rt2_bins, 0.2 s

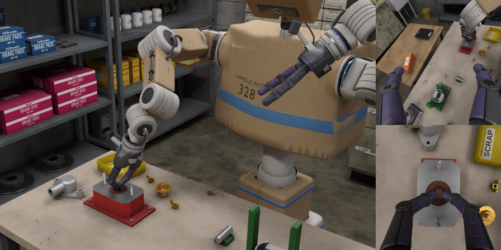R 473 -208 878, 5 -40 -91, -99 -13 0, 6, tips 0 -11 146, 0 12 146. L 379 191 1219, 58 -52 -62, -76 -62 -20, 126, tips 0 75 146, 0 -74 147. Base. Camera 1113 687 1526, -66 -64 -40, -70 71 1

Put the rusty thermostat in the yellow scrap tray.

0 128 127 141 128 128 128 255 128 128 128 128 128 128 128 128 128 128 128 128 0 128 128 128 128 128 128 128 128 128
